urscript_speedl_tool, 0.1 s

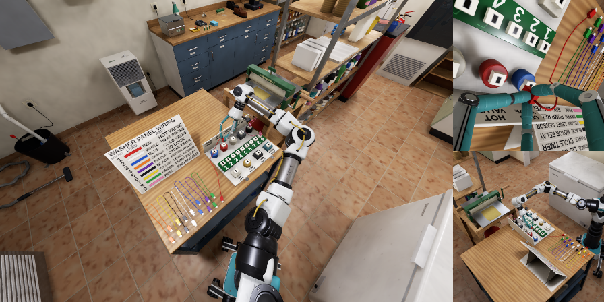R -15 755 598, -40 82 -41, -68 -56 -47, 5, tips 0 -3 197, 13 4 199, -11 3 200. Base. Head -71 56. Camera 900, 0 83 56, 100 0 0

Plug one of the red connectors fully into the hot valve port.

speedl(in_tool([-0.019, -0.071, 0.066, 0.02, -0.01, -0.05]), a=5)
rq_move(247)
set_thumb([0.000, 0.000, 0.000])
set_index([0.000, 0.000, 0.000])
set_middle([0.000, 0.000, 0.000])
set_base([0.000, 0.000, 0.00])
set_head([0.00, 0.00])
